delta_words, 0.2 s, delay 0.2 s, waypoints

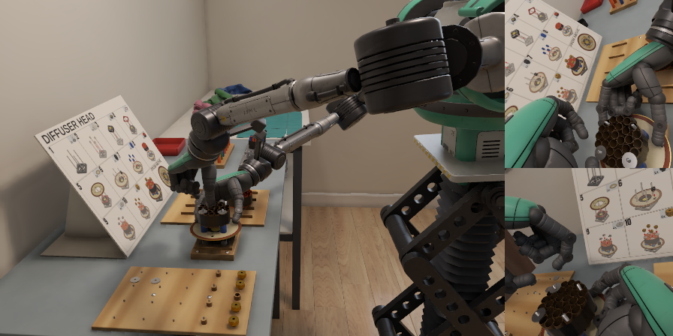R -86 417 843, -8 51 -86, -100 -1 9, 44, tips 17 7 125, 16 88 126, 6 44 72, -10 41 64, -21 39 58. L -113 363 802, 0 100 0, 57 0 -82, 12, tips 18 -28 106, 17 -67 108, 6 -43 74, -10 -41 66, -22 -39 59. Base. Camera 1296, -1 34 94, 100 2 0

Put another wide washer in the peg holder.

R down 1 tipaway 0 close 1t498500500i499500500m500500500r500500498l500500500 L down 20 tipaway 0 open 1t500499500i500500500m500500500r500500499l500500500 B500501500
